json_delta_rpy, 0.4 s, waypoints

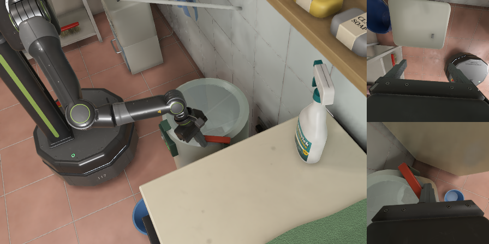R 449 -651 629, 25 -31 -92, -89 -45 -9, 0. L 394 563 769, 0 0 -100, 0 -100 0, 110. Camera 239 -1318 1696, 14 59 -80, 91 -39 -13

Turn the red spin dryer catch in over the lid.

{"right": {"position": {"x": 24.6, "y": 45.9, "z": 0.8}, "rotation": {"roll": 4.8, "pitch": -3.5, "yaw": -15.2}}, "left": {"position": {"x": 0.1, "y": -0.1, "z": -0.1}, "rotation": {"roll": -0.1, "pitch": 0.0, "yaw": 0.1}}}
